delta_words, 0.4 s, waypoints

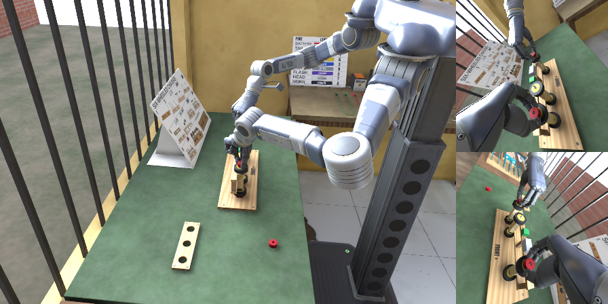R 76 626 1158, -2 100 -2, -61 -2 -79, 19, tips 14 30 124, 24 64 125, 6 64 125, -9 41 57, -21 40 52. L 53 625 928, -1 100 1, 25 1 -97, 19, tips 15 -28 124, 24 -62 126, 6 -62 125, -10 -41 58, -21 -40 52. Base. Camera 776, 1 53 85, 100 -1 0

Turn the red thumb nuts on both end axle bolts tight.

R left 1 up 1 near 1 cw 41 close 14t502511497i499494498m500494498r499502499l500502498 L left 1 down 1 away 1 cw 42 close 15t500487496i499507498m500505498r499499499l500500500 B500500500
